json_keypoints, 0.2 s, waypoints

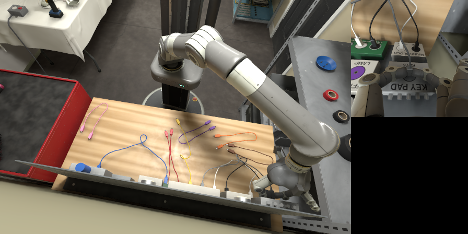R 623 547 1017, 41 11 -91, -18 98 3, 6, tips 0 -16 157, 30 123 159, 0 14 159, -30 126 155. Base. Camera 759 217 1666, -45 -11 -89, -30 95 3
{"arm": {"points": [573.5, 534.1, 1125.4, 625.0, 534.2, 1016.3, 620.2, 560.0, 1017.2], "thumb": [0.0, -16.0, 157.0], "index": [30.3, 122.7, 158.8], "middle": [0.0, 13.5, 159.3], "ring": [-30.3, 126.3, 155.5]}, "base": [0.0, 0.0, 0.000]}

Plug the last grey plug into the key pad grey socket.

{"arm": {"points": [569.5, 532.6, 1126.3, 620.0, 535.7, 1017.1, 616.4, 555.3, 1017.8], "thumb": [0.0, 2.6, 143.2], "index": [30.3, 125.9, 155.8], "middle": [0.0, -18.3, 135.6], "ring": [-30.3, 125.8, 154.9]}, "base": [-0.3, 0.0, 0.000]}
